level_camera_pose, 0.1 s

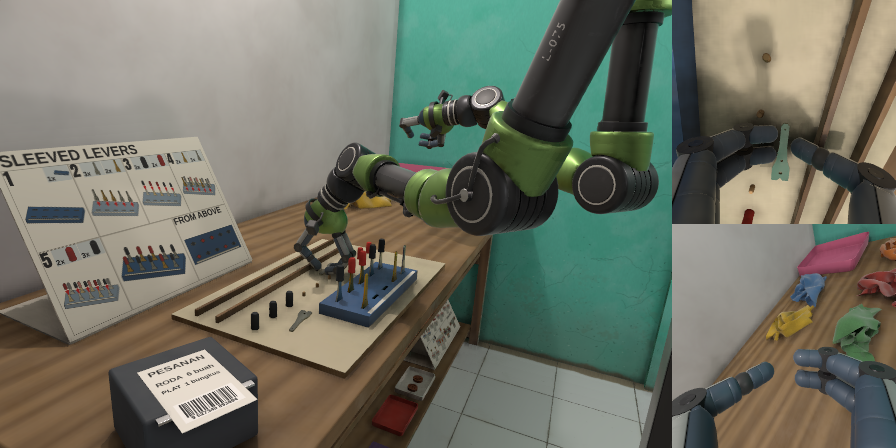R 217 103 1260, -31 50 81, 93 32 16, 19, tips 0 -18 130, 12 18 130, -12 17 131. L -12 352 899, 0 100 0, -92 0 40, 13, tips 0 15 130, 12 -14 131, -12 -14 131. Base. Camera 364, 1 27 96, 100 -4 0
R554526565469550581593532516019t500500500i500500500m500500500 L497588475500600500408500540013t500500500i500500500m500500500 B500500500

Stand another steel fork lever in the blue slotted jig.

R554526565469550581593532516018 L497589475500600500408500540013
